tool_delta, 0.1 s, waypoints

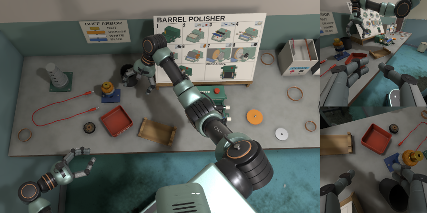R -108 1132 535, -34 88 -33, -90 -21 38, 84, tips 0 -51 146, 12 50 147, -12 50 147. L -278 1101 230, 74 30 60, 63 0 -77, 20, tips 0 19 145, 12 -18 146, -12 -18 147. Base. Camera 1256, -1 93 37, 100 1 0

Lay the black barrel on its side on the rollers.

R467535487512466480506t500497500i500504500m500504499 L500500500501498500501t500501500i500500500m500499499 B500500501
